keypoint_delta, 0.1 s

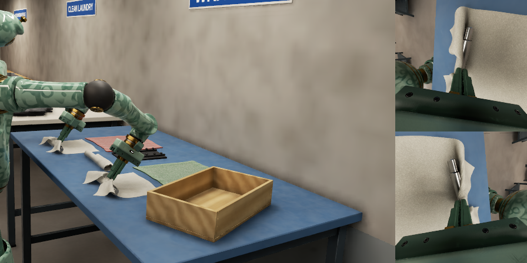R -269 458 1416, -48 82 -31, -69 -57 -45, 2. L -603 455 1913, -46 84 -30, 71 55 45, 2. Base. Camera 496, 1 20 98, 100 -6 0

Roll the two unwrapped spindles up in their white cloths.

R510504505487490493494494498 L509504506487492492495495497
